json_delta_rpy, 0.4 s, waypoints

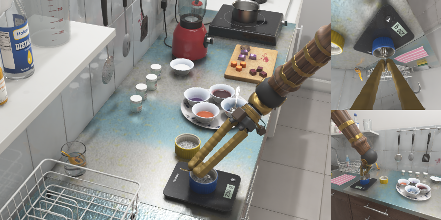R 576 366 963, -6 79 -62, -100 -7 0, 4. Camera -357 951 1951, 73 -37 -58, -44 -90 2

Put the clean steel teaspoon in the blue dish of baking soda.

{"arm": {"position": {"x": 0.2, "y": -3.3, "z": -13.2}, "rotation": {"roll": -0.3, "pitch": -0.1, "yaw": 0.0}, "grip": 0.13}}
